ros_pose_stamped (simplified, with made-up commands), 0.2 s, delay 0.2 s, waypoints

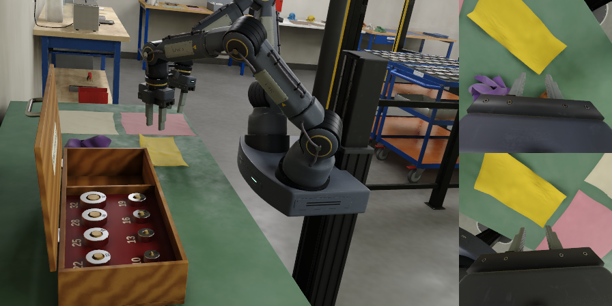R 372 -280 131, 12 8 -99, 59 -81 1, 41. L 469 -101 131, -5 -3 -100, -59 81 0, 41. Base. Camera 723 1292 616, -32 -87 -37, -95 30 12
right_pose: {position: {x: 0.3724, y: -0.2797, z: 0.1308}, orientation: {x: -0.949, y: -0.308, z: -0.067, w: 0.018}}
right_gripper: {position: 0.0412}
left_pose: {position: {x: 0.4685, y: -0.1008, z: 0.1308}, orientation: {x: 0.309, y: -0.951, z: 0.006, w: 0.026}}
left_gripper: {position: 0.0411}
base: {forward: 0.0000, left: 0.0000, turn_left: 0.000}

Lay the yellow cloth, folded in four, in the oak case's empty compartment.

right_pose: {position: {x: 0.3637, y: -0.2492, z: 0.1278}, orientation: {x: -0.980, y: -0.179, z: -0.086, w: 0.015}}
right_gripper: {position: 0.0452}
left_pose: {position: {x: 0.4663, y: -0.1253, z: 0.1281}, orientation: {x: 0.180, y: -0.983, z: 0.005, w: 0.032}}
left_gripper: {position: 0.0451}
base: {forward: 0.0000, left: 0.0005, turn_left: 0.000}
